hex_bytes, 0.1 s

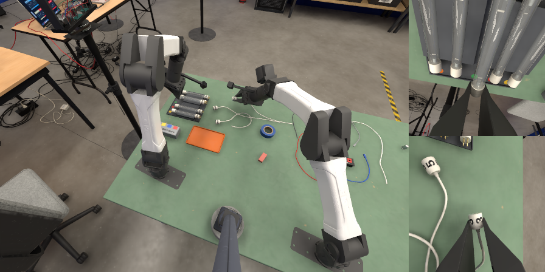R 151 587 605, -30 79 53, 8 -54 84, 18. L -119 578 613, -29 95 9, -31 0 -95, 17. Camera 1433, 0 83 55, 100 0 0

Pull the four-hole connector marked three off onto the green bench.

80A7F483F81583F815E50800800800800800800E8F
